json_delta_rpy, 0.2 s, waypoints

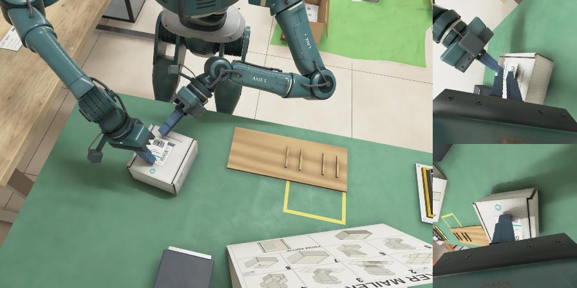R 538 19 91, 6 42 -90, -13 -90 -43, 0. L 460 37 117, 75 -49 -44, -48 6 -88, 8. Base. Camera 849 246 829, -47 -9 -88, -23 97 3

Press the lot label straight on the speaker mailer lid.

{"right": {"position": {"x": -0.7, "y": 0.1, "z": 2.0}, "rotation": {"roll": -0.1, "pitch": 0.1, "yaw": 0.0}}, "left": {"position": {"x": -12.8, "y": 14.6, "z": 12.3}, "rotation": {"roll": -2.1, "pitch": 2.8, "yaw": 1.7}, "grip": 0.37}}
